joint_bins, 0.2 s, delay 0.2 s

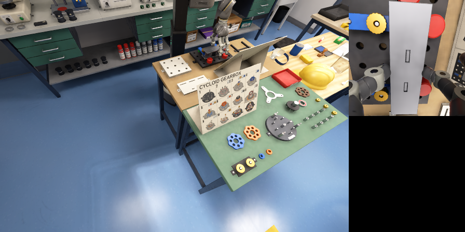R joints 62 33 -13 137 45 11 -53, 161 -355 927, 2 -7 -100, 37 -93 7, 50, tips 0 -38 176, 30 94 176, 0 35 178, -30 94 177. Torso joints 891. Base. Camera -297 -1387 1588, 9 53 -84, 99 -10 4

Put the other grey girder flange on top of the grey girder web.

128 128 128 128 128 128 128 100 128 125 128 128 128 128 128 130 128 128 128 128 128 128 128 128
